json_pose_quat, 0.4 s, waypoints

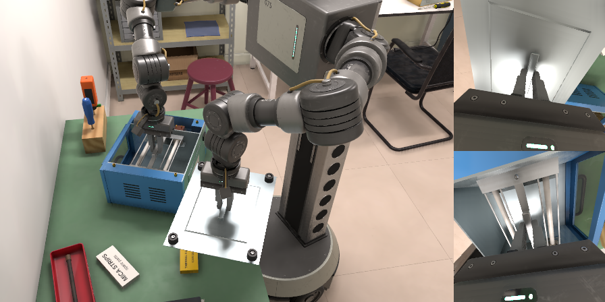R 514 -67 144, 2 -1 -100, 75 -66 2, 13. L 472 291 215, 0 0 -100, 73 -68 0, 14. Base. Camera 838 907 1040, -38 -64 -67, -87 50 2
{"right": {"position": [0.514, -0.067, 0.144], "rotation": [0.009, 0.910, 0.415, 0.004], "gripper": 0.013}, "left": {"position": [0.472, 0.291, 0.215], "rotation": [0.002, -0.916, -0.400, -0.001], "gripper": 0.014}, "base": [0.000, 0.000, 0.000]}

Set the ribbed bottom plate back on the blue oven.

{"right": {"position": [0.513, -0.067, 0.145], "gripper": 0.030}, "left": {"position": [0.472, 0.290, 0.217], "rotation": [0.002, -0.918, -0.397, 0.002], "gripper": 0.000}}
